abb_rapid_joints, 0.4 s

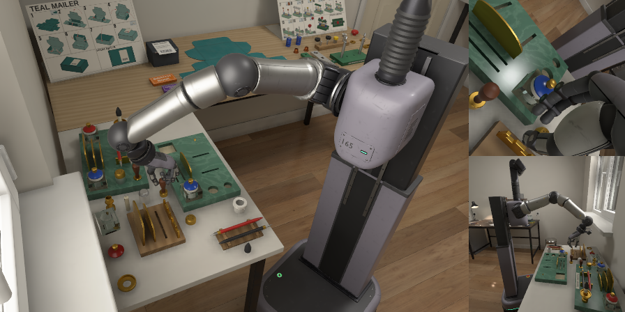R joints 114 9 -34 69 22 -83 161, 435 -367 111, 8 -3 -100, -93 37 -8, 16, tips 12 25 104, 20 53 105, 6 54 105, -8 34 55. Torso joints 750. Base. Camera 880 254 854, -58 -49 -65, -68 73 6
MoveAbsJ [114.0,9.2,-33.7,69.2,22.0,-83.3,161.0], vmax, fine, tool0;
g_MoveTo 16.3;
Set_thumb [12.1,24.8,104.4];
Set_index [19.7,53.5,105.0];
Set_middle [5.5,54.0,105.0];
Set_ring [-8.4,33.5,55.2];
Set_torso [749.9];
Set_base [0.0,0.0,0.0];

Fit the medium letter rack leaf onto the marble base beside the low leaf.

MoveAbsJ [104.0,9.0,-29.9,46.2,25.8,-92.3,171.4], vmax, fine, tool0;
g_MoveTo 16.1;
Set_thumb [12.2,25.0,103.7];
Set_index [19.6,52.8,105.0];
Set_middle [5.5,54.1,105.0];
Set_ring [-8.4,33.5,55.3];
Set_base [0.1,0.0,0.0];
